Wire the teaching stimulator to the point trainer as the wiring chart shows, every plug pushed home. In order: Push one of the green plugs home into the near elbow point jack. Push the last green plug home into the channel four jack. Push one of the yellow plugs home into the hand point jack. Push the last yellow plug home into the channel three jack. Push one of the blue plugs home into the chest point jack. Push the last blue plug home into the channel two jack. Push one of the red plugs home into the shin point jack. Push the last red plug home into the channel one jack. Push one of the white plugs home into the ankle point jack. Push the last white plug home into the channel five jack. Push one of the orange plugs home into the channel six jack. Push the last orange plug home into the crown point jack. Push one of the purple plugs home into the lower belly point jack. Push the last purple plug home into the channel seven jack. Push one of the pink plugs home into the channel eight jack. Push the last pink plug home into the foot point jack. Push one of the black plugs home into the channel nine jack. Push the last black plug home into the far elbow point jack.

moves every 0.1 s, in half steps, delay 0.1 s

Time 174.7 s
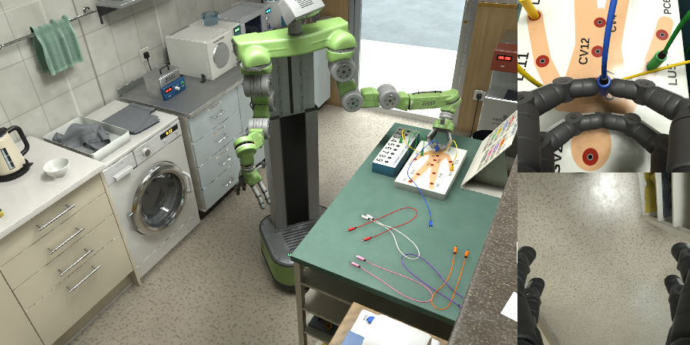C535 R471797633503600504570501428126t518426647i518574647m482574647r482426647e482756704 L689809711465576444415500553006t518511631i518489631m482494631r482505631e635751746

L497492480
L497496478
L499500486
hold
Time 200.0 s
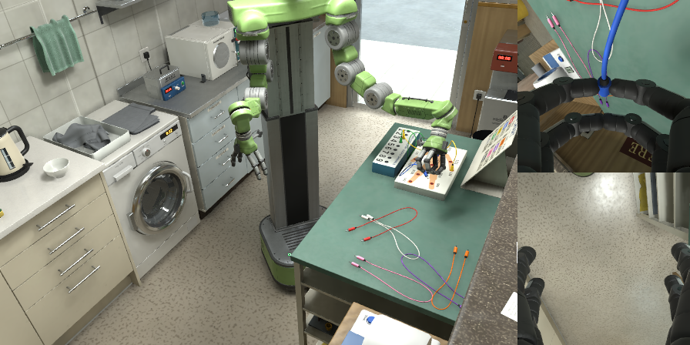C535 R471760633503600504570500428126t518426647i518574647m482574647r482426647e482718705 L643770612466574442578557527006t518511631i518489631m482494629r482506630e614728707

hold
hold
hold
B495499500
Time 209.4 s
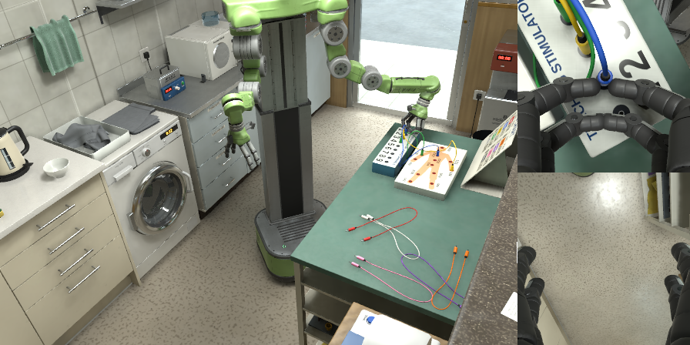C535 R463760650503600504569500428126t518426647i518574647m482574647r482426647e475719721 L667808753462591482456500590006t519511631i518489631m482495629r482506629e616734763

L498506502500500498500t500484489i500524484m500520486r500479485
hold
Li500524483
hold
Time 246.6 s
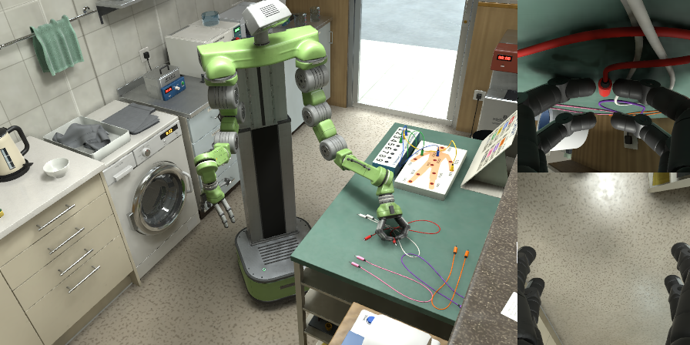C535 R434798609503600504569500428126t518426647i518574647m482574647r482426647e446756680 L606821577507569428600499510010t518513631i518487631m482487631r482513631e563779689

Lt500501500i500500499m500505500r500494500
Lm500505500r500494500
Lm500505500r500494500
Lt500501500m500505500r500494499
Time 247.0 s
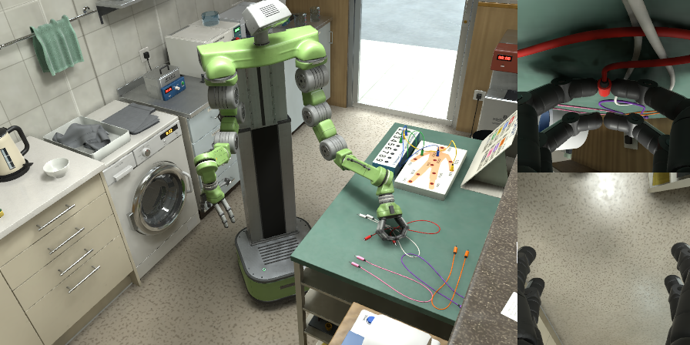C535 R434798609503600504569500428126t518426647i518574647m482574647r482426647e446756680 L606821577507569428600499510010t518513631i518487630m482493631r482507631e563779689

Lm500506499r500494499
Lm500507498
Lt500497499i500503499m500506496r500494496
Lt500493497i500509496m500511492r500488491
Lt500489495i500515492m500516488r500483487
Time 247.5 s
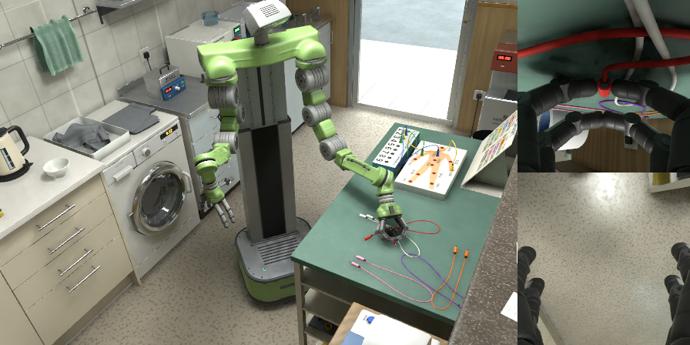C535 R434798609503600504569500428126t518426647i518574647m482574647r482426647e446756680 L606821577507569428600499510008t518512630i518488630m482494632r482505632e563780689

Lt500490495m500517488r500482487
Li500514492
L498494502t500490494
L498484502
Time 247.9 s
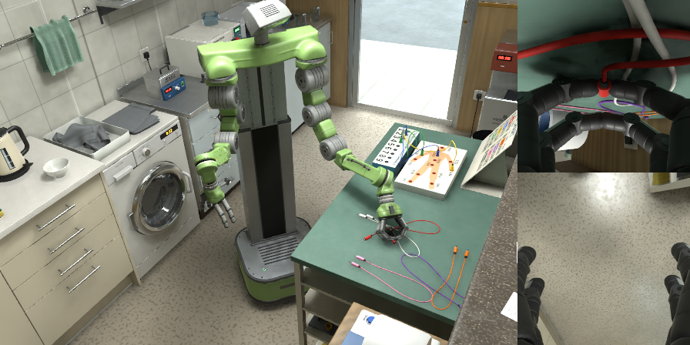C535 R434798609503600504569500428126t518426647i518574647m482574647r482426647e446756680 L606821577507569428600499510006t518511630i518488630m482494631r482505631e563779689

L500474502i500515491m500517489
L500466502
L500458502
L498454502
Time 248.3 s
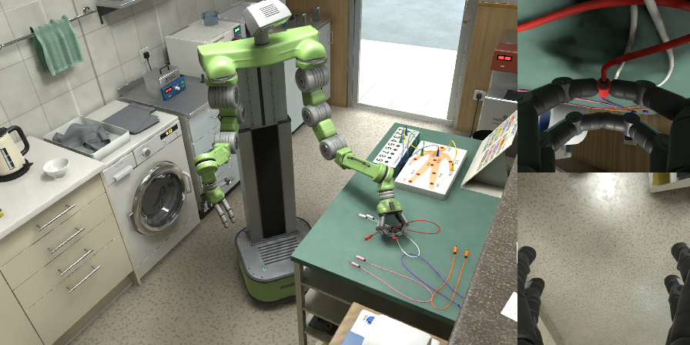C535 R434798609503600504569500428126t518426647i518574647m482574647r482426647e446756680 L606814577507569428600500510006t518511630i518488630m482495631r482505631e563779689

L500468502
L500488500
hold
hold
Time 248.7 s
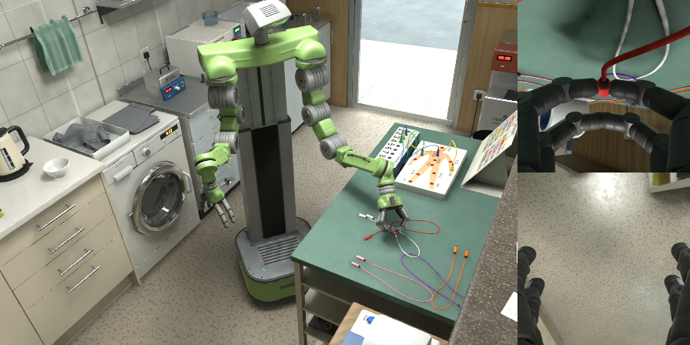C535 R434798609503600504569500428126t518426647i518574647m482574647r482426647e446756680 L606810577507569428600500510006t518511630i518488630m482495631r482505631e563778688

L503492510514500501500
L511486521528500499500e515482473
L518482535534500498500e519476471
L526482547536502500500e523472471
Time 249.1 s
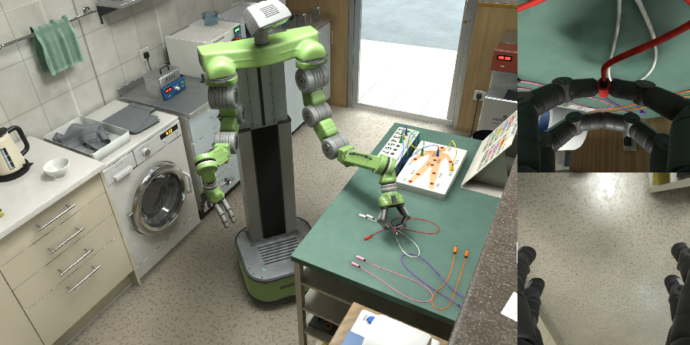C535 R434798609503600504569500428126t518426647i518574647m482574647r482426647e446756680 L608808582508580441600497509006t518511630i518488630m482495631r482505631e566775684

L533482562538502500500e527472477
L540484574538502500500
L544482582536502500500
L546484590536500500500
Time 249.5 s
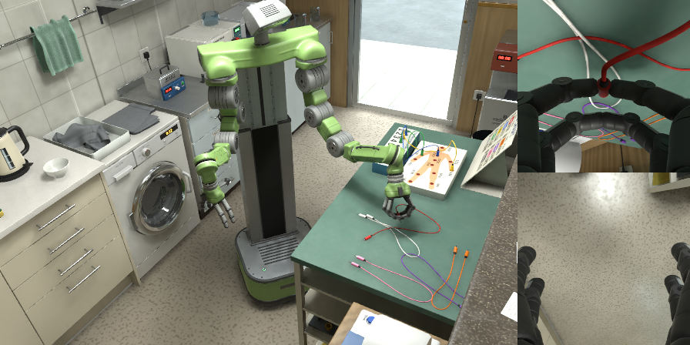C535 R434798609503600504569500428126t518426647i518574647m482574647r482426647e446756681 L617805597507593464600495507006t518511630i518488630m482495631r482505631e571770681

L547484592536500502500
L547486592534502502500
L547488592532502502500
L547490592532502502500
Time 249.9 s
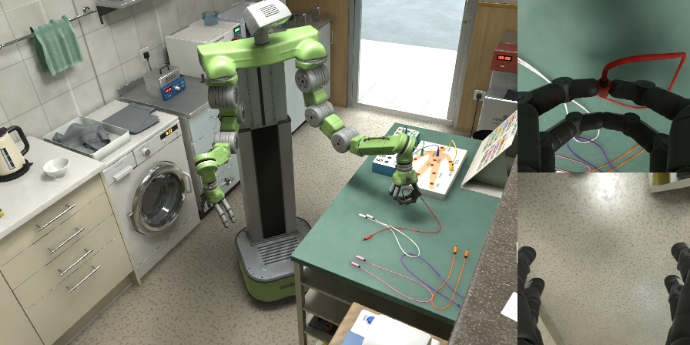C535 R434798609503600504569500428126t518426647i518574647m482574647r482426647e446756680 L627803618507599487600494504006t518511630i518488630m482495631r482505631e576765682

L548490590532502502500
L547490592532502502500
L545492592532502502500
L545492592532502502500
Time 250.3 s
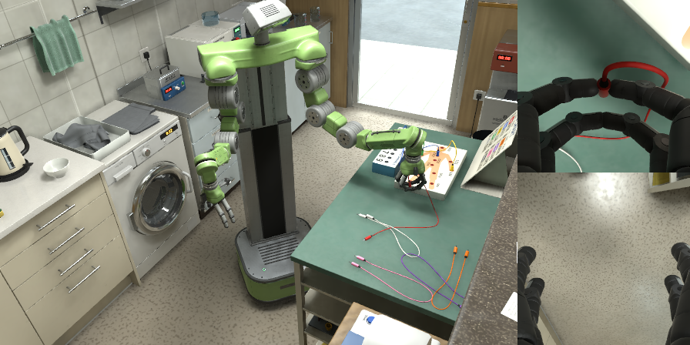C535 R435798609503600504569500428126t518426647i518574647m482574647r482426647e446756680 L638801638505599510600495501006t518511630i518488630m482495631r482505631e582760684

L545494592534502502500
L545496592536502502500
L544500588536502502500
L540502584538500502500
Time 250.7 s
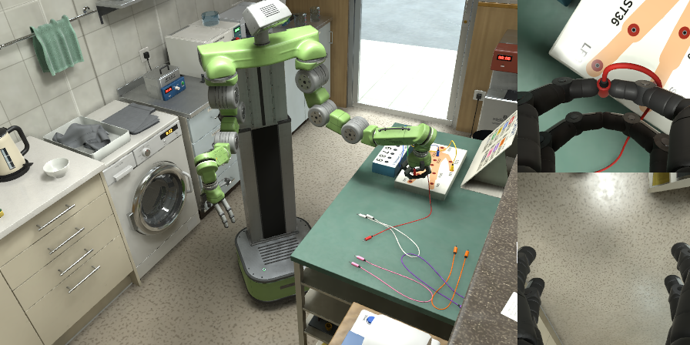C535 R435798609503600504569500428126t518426647i518574647m482574647r482426647e446756680 L648801658504594534600496499006t518511630i518488630m482495631r482505631e587756685

L534504574538502502500
L527508561538502504500
L518514547536502504500
L512516533532502502500
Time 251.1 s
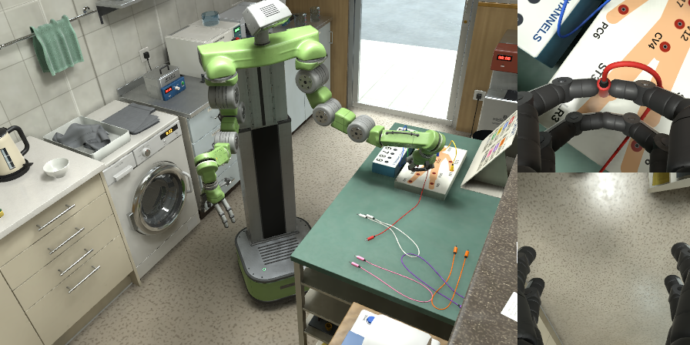C535 R435798609503600503569500428126t518426647i518574647m482574647r482426647e446756680 L655803673501579561600500497006t518511630i518488630m482495631r482505631e593755683

L505510516520502501500
L500502506
hold
hold
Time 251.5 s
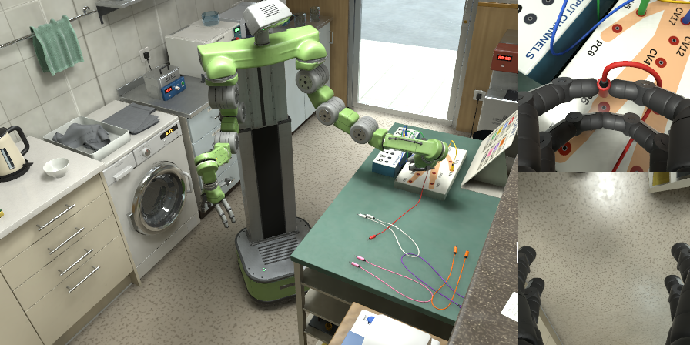C535 R435798609503600504569500428126t518426647i518574647m482574647r482426647e446756681 L656804674502575566600501497006t518511630i518488630m482495631r482505631e594755681

L496498502500500498500
hold
L498504496t500492495i500512493m500515491r500485490
L500512490t500493497i500510495m500513493r500487492
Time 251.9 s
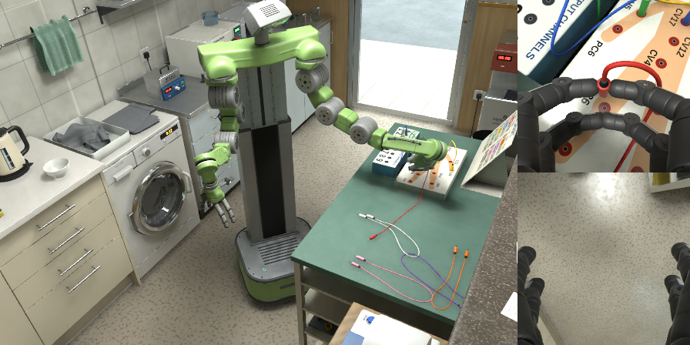C535 R435798609503600504569500428126t518426647i518574647m482574647r482426647e446756680 L656804674502575566600500497006t518511630i518488630m482495631r482505631e594756681

L501518488t500494497i500509496m500511494r500488493e507492488
L499522488t500495497i500508496m500510494r500489494e504490490
L498518494500500498500m500510495e502494492
L498508500t501496497i500507496m500509495r500490494e500498498
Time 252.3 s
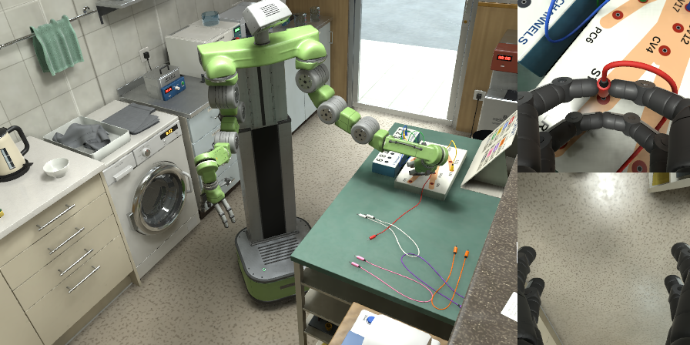C535 R435798609503600504569500428126t518426647i518574647m482574647r482426647e446756681 L656809671502575566600500497007t518511630i518488630m482494631r482505632e595754679

Lt501496498i500507497e500500500
L498498502i500506497m500509495r500491495
hold
hold
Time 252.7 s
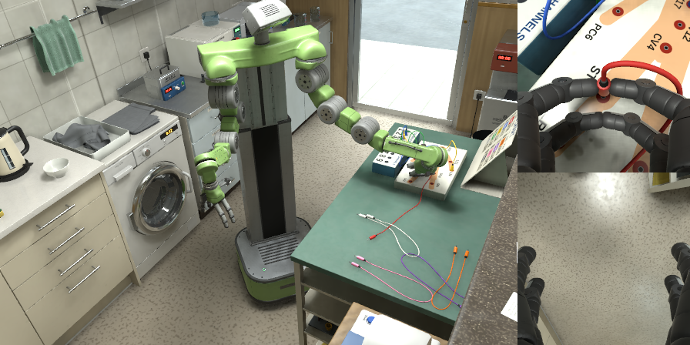C535 R435798609503600504569500428126t518426647i518574647m482574647r482426647e446756681 L656809671503575566600499497007t519511631i518488630m482494632r482505632e595754679

L496500500
L496504500
L496508500m500508496
L498510500498500500500
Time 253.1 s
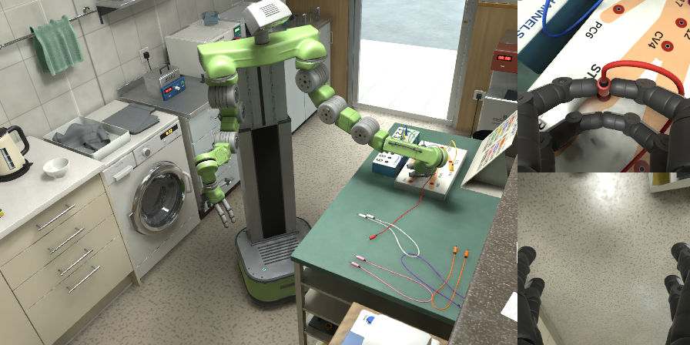C535 R435798609503600504569500428126t518426647i518574647m482574647r482426647e446756681 L656811671502575566600499497007t519511631i518488630m482494632r482505632e595755679

L498506500490500500500
L498502500482502501500
L500502500478502503500
L500500500480500501500
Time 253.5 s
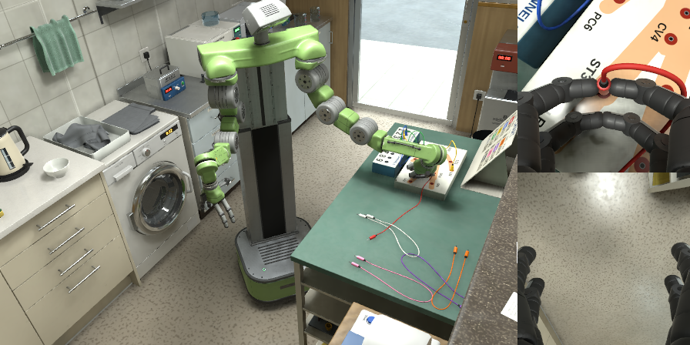C535 R434798609503600504569500428126t518426647i518574647m482574647r482426647e446756681 L656811670502582557600500496007t519511630i518488630m482494632r482505632e594757682

L498500500488500501500
hold
hold
L498504500494500500500t500495497i500508496m500510494r500489493
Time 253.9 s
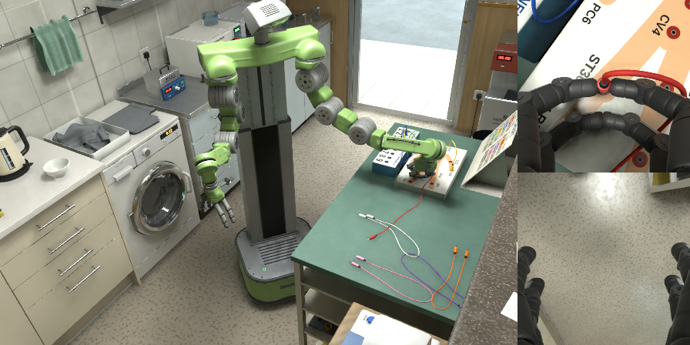C535 R435798609503600504569500428126t518426647i518574647m482574647r482426647e446756680 L656811670502585553600500496007t519511630i518488630m482494632r482505632e593758684

L498508500490500500500t499490495i500514492m500517489r500483488
L498510502490500501500t499486491i500521486m500524482r500476481
L498508502490500501500t500485490i500522485m500524481r500475480
hold
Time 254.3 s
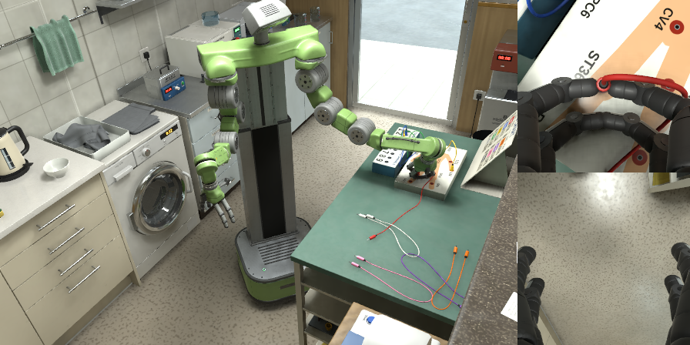C535 R434798609503600503569500428126t518426647i518574647m482574647r482426647e446756680 L656812670502589546600500496006t518510630i518488630m482495631r482504631e593759686

L496506502
L498506502498500500500
Li500523485
hold
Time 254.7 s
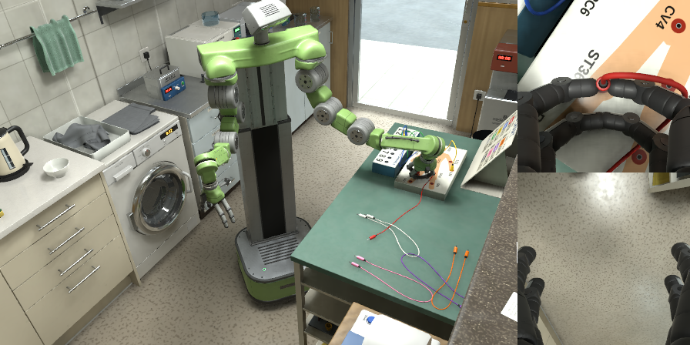C535 R434798609503600504569500428126t518426647i518574647m482574647r482426647e446756680 L656812670502589546600499496006t519510630i518488630m482495631r482504631e593760686

hold
L498502502t499490493i500517489m500517487r500483487
L498498502498500502500t500499498i500506497m500502496r500499496
L498488502486500501500t500505500i500497500m500491499r500510499
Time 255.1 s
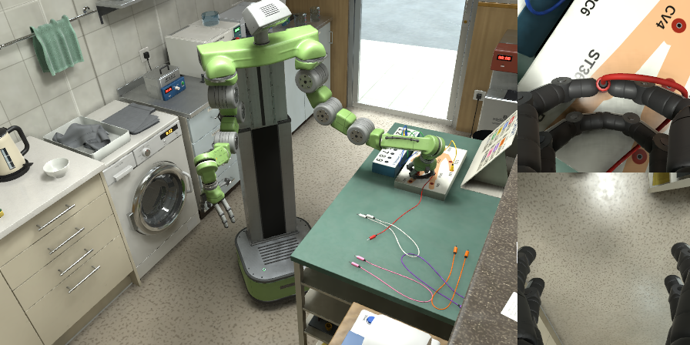C535 R435798609503600504569500428126t518426647i518574647m482574647r482426647e446756680 L656812670502589545600500496006t519510630i518488630m482494631r482505631e593760686

L498478504472500501500t500506501i500496501m500490500r500511500
L498470506466500500500t500505501i500495501m500491501
L496472506466500502500
L498482504478500501500t500501500i500499500r500502500
